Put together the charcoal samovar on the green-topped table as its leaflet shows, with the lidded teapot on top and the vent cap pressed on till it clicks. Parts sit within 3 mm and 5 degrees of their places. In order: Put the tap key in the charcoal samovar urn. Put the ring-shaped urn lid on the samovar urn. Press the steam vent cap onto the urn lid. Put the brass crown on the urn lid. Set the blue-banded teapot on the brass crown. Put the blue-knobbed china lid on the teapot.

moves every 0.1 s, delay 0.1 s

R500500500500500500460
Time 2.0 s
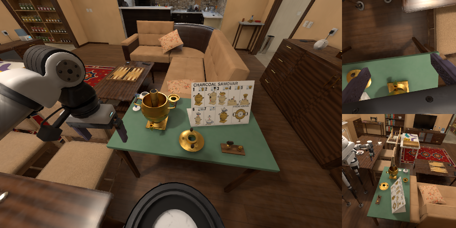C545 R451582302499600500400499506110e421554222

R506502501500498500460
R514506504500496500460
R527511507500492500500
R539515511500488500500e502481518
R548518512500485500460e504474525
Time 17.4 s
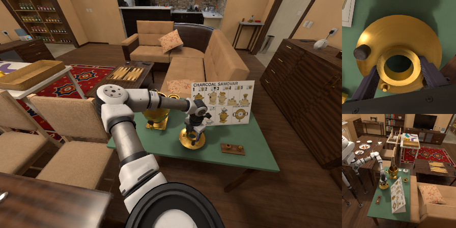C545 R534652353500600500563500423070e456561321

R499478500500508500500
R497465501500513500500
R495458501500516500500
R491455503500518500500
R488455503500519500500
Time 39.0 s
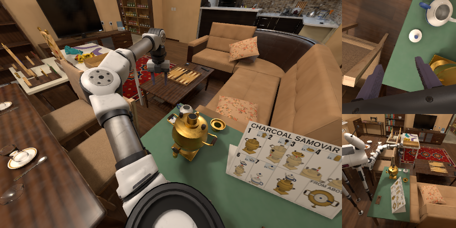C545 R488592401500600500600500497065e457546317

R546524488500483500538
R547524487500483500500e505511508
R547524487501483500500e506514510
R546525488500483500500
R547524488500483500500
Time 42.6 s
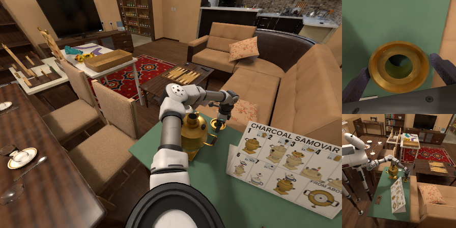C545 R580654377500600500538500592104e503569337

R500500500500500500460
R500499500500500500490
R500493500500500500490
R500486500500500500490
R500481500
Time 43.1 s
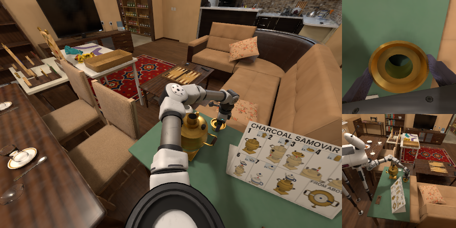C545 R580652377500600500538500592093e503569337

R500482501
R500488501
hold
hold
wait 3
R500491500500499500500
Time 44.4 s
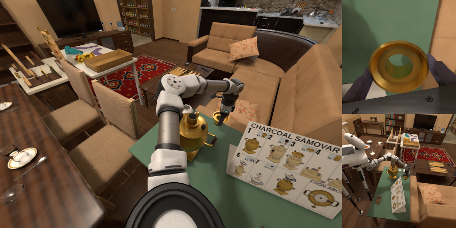C545 R579634376500600500535500594093e500558335

R480453487500495500500e476477491
R477454485500495500500e470486492
R474457484499495500500e467495493
R472459483499495500500e467494491
R470461481499495501500e466497490
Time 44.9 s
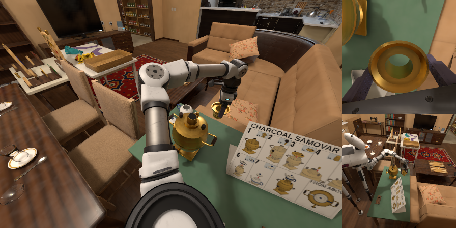C545 R568610369500600500525500597093e486548330

R468462479500495500500e467493487
R467464479500495500500e467488483
R466465479499495500500
R465466478499494500500
R464468477499494500500
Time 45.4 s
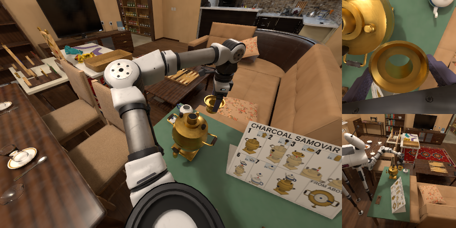C545 R553593359500600500518499598093e469543322

R463471476500495500500
R462476476499496500500
R464487477499496500500e468498474
R468499479499496500500e470504478
R477510485499496500500
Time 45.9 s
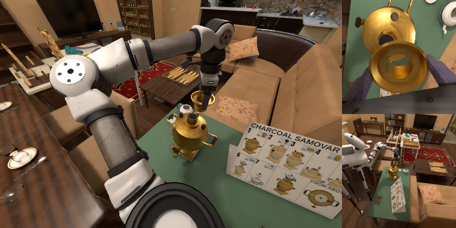C545 R533578345500600500508500600093e452536307

R487514492
R495510497
hold
R500500500
hold
R500501501
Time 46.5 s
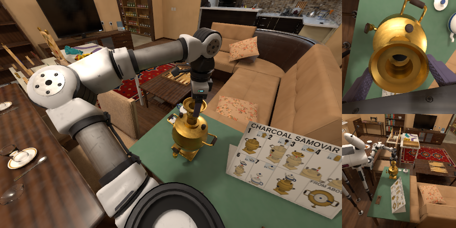C545 R526583341500600499504501600093e445539303

R501506501500500501500
R501511501
R501514501
R500514500
R500515500
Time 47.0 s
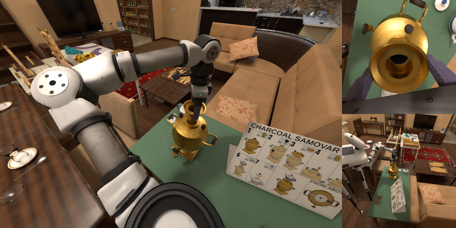C545 R526587342499600499504501600093e445540304

R500516500
R500514500
R500510499
R500506499
R500502500
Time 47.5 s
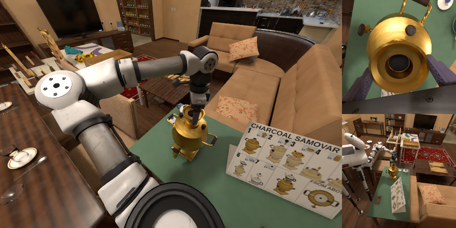C545 R526594341499600499504501600093e445543304

hold
hold
R500501500500500500517
hold
hold
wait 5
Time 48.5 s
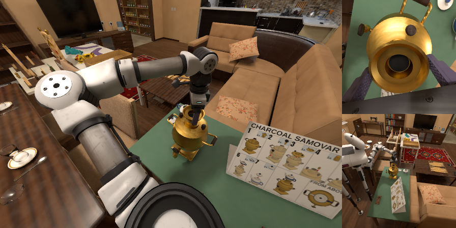C545 R526594341499600500504500600104e445543304

hold
hold
R500494500
R500485500
R500478505e504495500
R501475514e507496504
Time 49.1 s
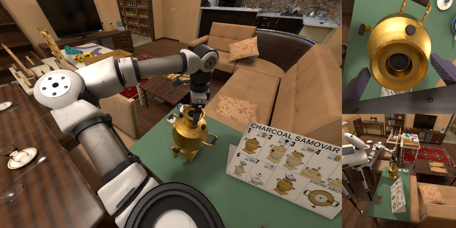C545 R526592341499600500504500600110e445542304

R502478528500502499500
R503482542500503498500
R503490552500504497500
R503499556500505497500
R504509556500505496500
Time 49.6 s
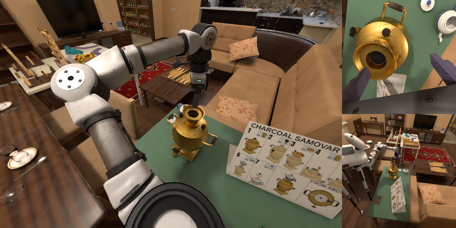C545 R527581358502600499508501600110e452541310

R504519555500505496500
R503528551500505496500
R503536546501505496500
R503542541501505497500
R503546536500505497500
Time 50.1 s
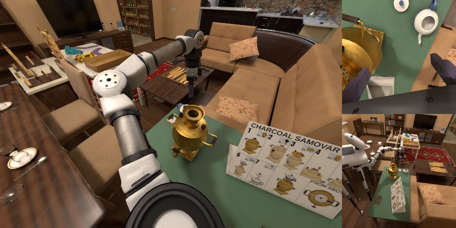C545 R529591385510599497517501598110e462551322

R503549532500505497500
R503551530500504497500
R503551529500504497500
R503551529500504497500
R502551527500504497500
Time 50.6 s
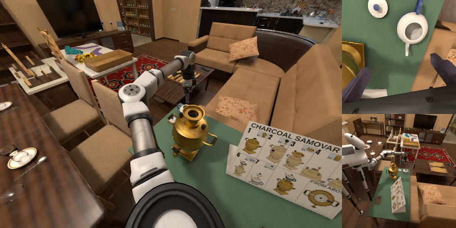C545 R530615402515599495525501597110e471566330

R502551524500504497500
R502544519501503497500
R501534512501502498500
R500521506
R500510502500501500500
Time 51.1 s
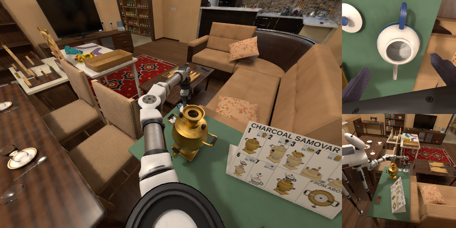C545 R531638413520598493531500595110e482580335

hold
hold
hold
R500507500
R501515499501500500500
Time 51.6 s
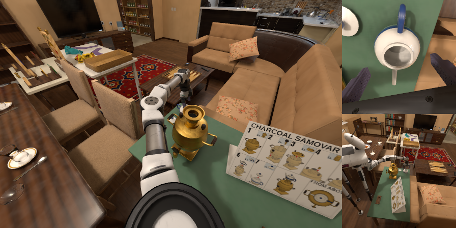C545 R531641414520598493532500595110e483581335

R501521498
R500522499
R500523499500501500500
R500522500
R500521499
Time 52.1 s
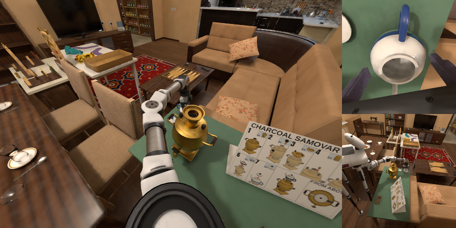C545 R531652413520598494533499595110e483586335

R500518500
R500511500
hold
hold
R500499500500500500460
R500500500500500500460
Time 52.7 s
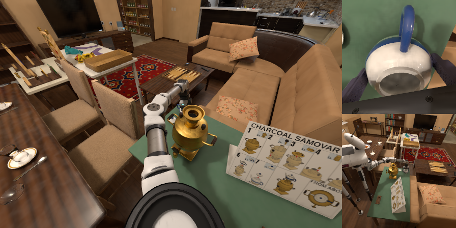C545 R531658413520598494533499595110e484590335

R500500500500500500460
hold
R500500500500500500490
R500500500500500500490
R500499500500500500490
R500493500
R500485500
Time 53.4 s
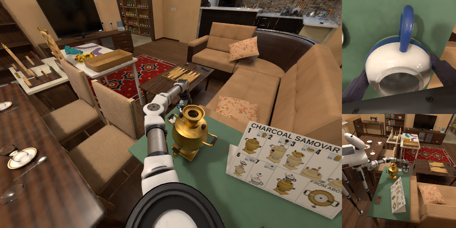C545 R531658413520598494533499595103e484590335

R500480501
R499481501
R500488500
R500495500
hold
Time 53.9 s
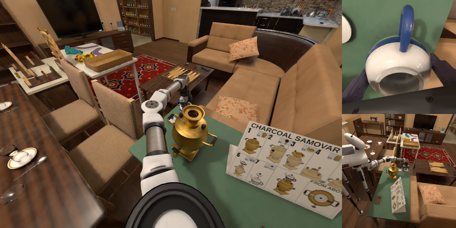C545 R531651413520598494533499595103e483586335

hold
R500492495500506500500
R499485491500512500500
R499480488500516500500
R499479487499518500500
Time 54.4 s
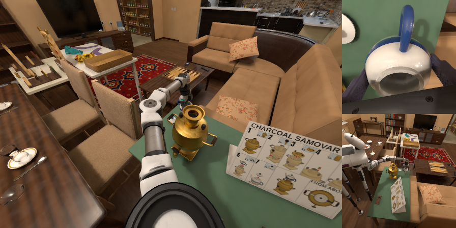C545 R531647411519598492543499590103e481585335

R499479486499519500500
R499478486500519500500
R499477486500519500500
R498478487499519500500e495494498
R498478487499519500500e495494498
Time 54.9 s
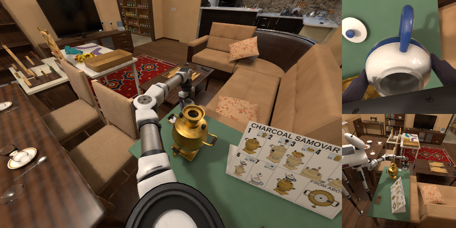C545 R530636404514598486571500570103e477579334

R499479486499519500500e495491497
R499478486500519500500
R498479487500519500500
R498476488500519500500
R499478487499519500500
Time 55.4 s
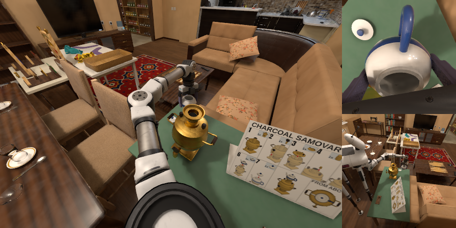C545 R530624397509598482591500542103e475573332

R499478487499519500500
R499479487499519500500
R498478487500519500500
R498478487500519499500e494484496
R498478487500518499500e495477495
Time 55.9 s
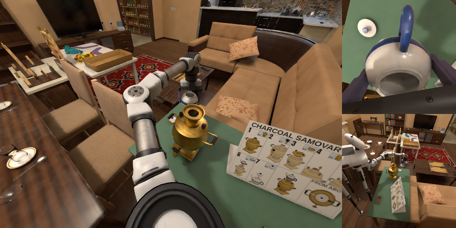C545 R529614390502598480599500511103e473567331

R498478487500518500500e498473495
R499479487499519500500e499474493
R499477488499519500500
R498478488500519500500
R498478488500519500500
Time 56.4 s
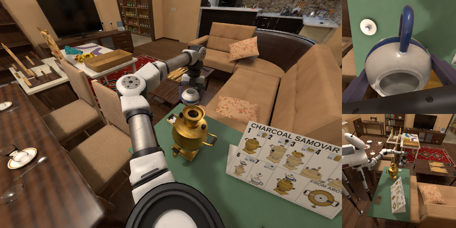C545 R528603383495598480596500474103e471556328

R498478487500519500500
R499478487500519500500
R499479487500518500500
R499480488499518500500
R498481488499519500500
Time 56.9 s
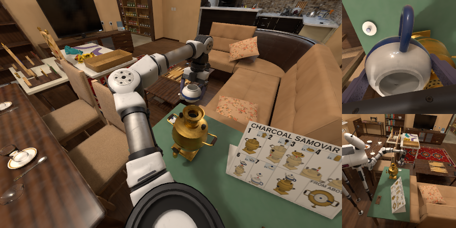C545 R528592376488598484582500443103e469551325

R499481487500519500500
R499482486500519500500
R499482487500519500500
R498484487499519500500
R499485486499519500500
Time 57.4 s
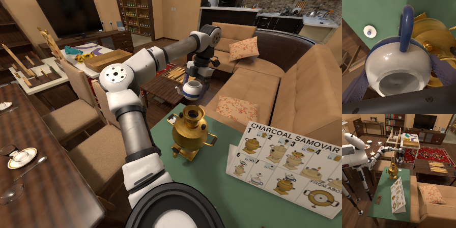C545 R527584370484598488560500420103e467546322

R499486486500518500500
R499487486500518500500
R499489486500519500500
R499490485500519500500
R499492484500519500500
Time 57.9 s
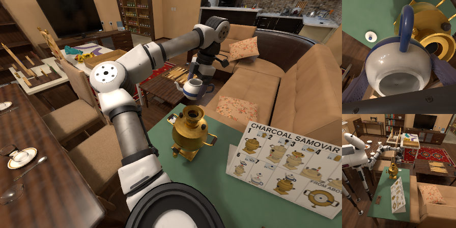C545 R526577362480598495525501403103e464544320

R500494484499519499500e491494492
R500497484499519499500e491489489
R499499483500519500500e490492489
R499504481500519500500
R499508481499518500500
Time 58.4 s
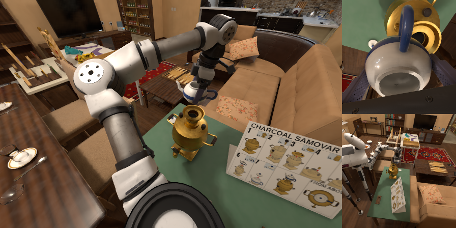C545 R526576353480598503491501400103e459540315

R500510484499516500500
R500511488500514500500
R500507493500508500500
hold
hold
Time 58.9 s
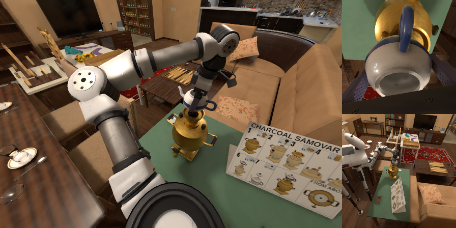C545 R526580347480598507468500405103e454544314

R500500500500500500500
R500500498
R498501491500501499500
R497503485
R497507487
R499510493
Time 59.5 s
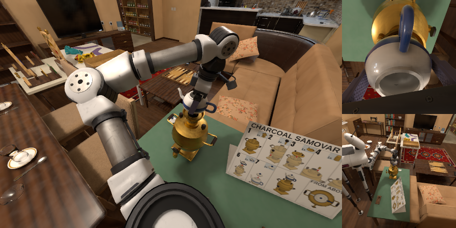C545 R525581343481598507468501405103e452545313

R500511498
R500510499
R500506500500500499500
hold
hold
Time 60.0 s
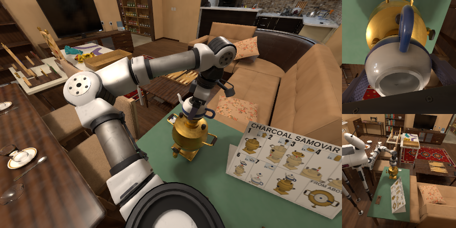C545 R525586342481598507468501405103e451547312

R500501500500500500510
hold
hold
hold
R500495500
R500486500
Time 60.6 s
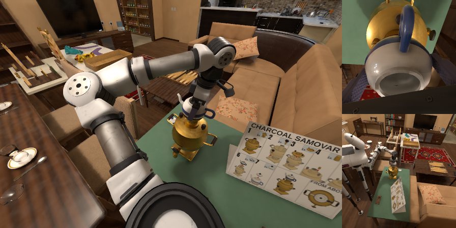C545 R525587342482598507468501405110e450547312

R500474500
R500465501
R500464503
R500471508
R499481520499500500460
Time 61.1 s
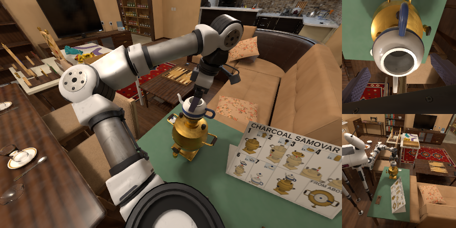C545 R525573342482598507468501405110e453541311

R497490536499500499460
R496498547499501498460
R495504552500501498460
R495510553500501498460
R493516552500501498465
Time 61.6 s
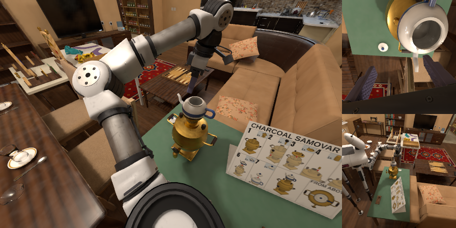C545 R523568360485599505467500406078e458542316

R492524549500501497500e509510511
R490532544500501497500e505508507
R489539537500501497500e501514507
R488545530500501498500
R488549523499501497500
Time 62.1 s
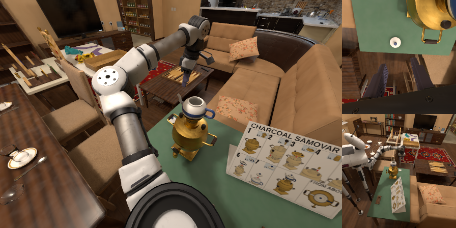C545 R519581384490599504465500406043e463548321

R488552516499501497500
R488553510500501498500
R488554506500501498500
R489553505499501498500
R488553505499501498500
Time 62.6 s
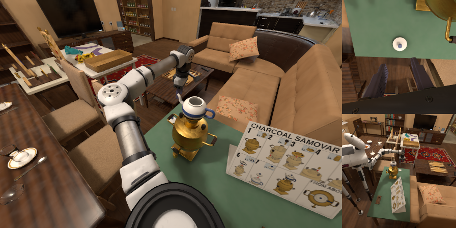C545 R512608393494600502464500407043e458562323

R489553505500501497500
R488554505500501497500
R489552505499501498500
R491550504499500498500
R493543503
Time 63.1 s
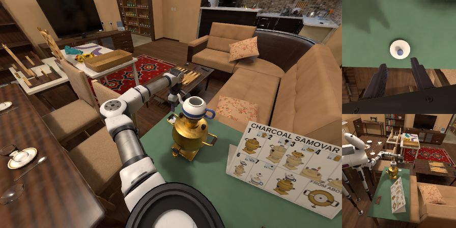C545 R506636396498600501462500407043e454577322

R495532502500500499500
R498519501
hold
R500501500
R500499500
